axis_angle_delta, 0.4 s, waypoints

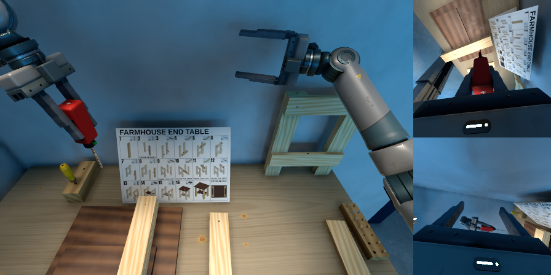R 750 36 619, 10 100 1, 2 1 -100, 107. L 470 395 509, 0 -31 -95, 100 0 0, 42. Base. Head 11 40. Camera 141 20 818, 74 15 -65, 19 -98 0

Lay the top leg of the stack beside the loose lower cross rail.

right position: -0.1 -0.1 0.0; rotation: 0.49 0.04 -0.87 0.1
left position: -0.1 -0.1 0.1; rotation: 0.51 -0.84 -0.18 0.1; gripper: 3.2
base: -6.8 7.9 8.3
head: 0.1 0.2
